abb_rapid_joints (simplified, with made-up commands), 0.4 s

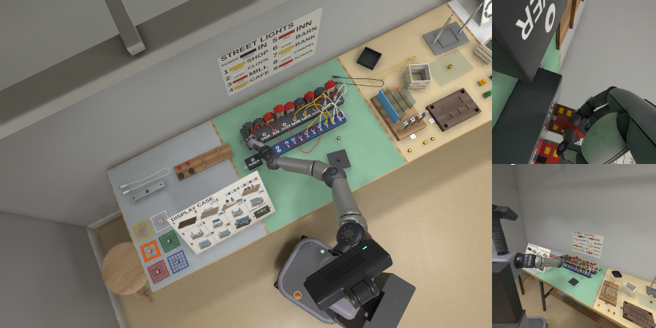R joints 50 50 107 64 -22 35 -133, 658 -401 65, 44 -74 -50, 90 39 21, 1, tips 14 29 90, 16 46 91, 6 38 53, -8 37 47. Torso joints 818. Base. Camera 249 46 1687, 22 -18 -96, -84 -53 -9
MoveAbsJ [50.4,49.6,106.8,64.4,-22.2,35.0,-132.9], v10, fine, tool0;
g_MoveTo 0.7;
Set_thumb [14.0,29.0,90.0];
Set_index [15.6,46.2,91.5];
Set_middle [5.7,38.3,52.7];
Set_ring [-8.3,36.7,46.9];
Set_torso [818.2];
Set_base [0.0,0.0,0.0];

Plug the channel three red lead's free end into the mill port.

MoveAbsJ [50.4,48.1,106.3,62.8,-22.8,35.2,-132.7], v20, fine, tool0;
g_MoveTo 0.0;
Set_thumb [18.1,49.7,76.1];
Set_index [20.9,27.2,76.5];
